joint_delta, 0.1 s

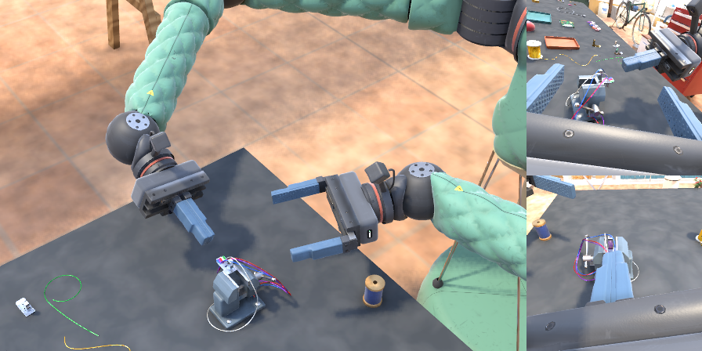R joints 91 62 -93 95 -19 49 88, 833 -263 903, 14 95 -28, 98 -8 20, 0. L joints 96 25 -100 121 3 -62 -83, 747 -168 932, 83 -54 -11, -54 -84 0, 110. Torso joints 442. Camera 1305 327 1724, -52 -51 -68, -70 71 0

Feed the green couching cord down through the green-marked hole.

R534482495476406538440500 L500500500501500500500500
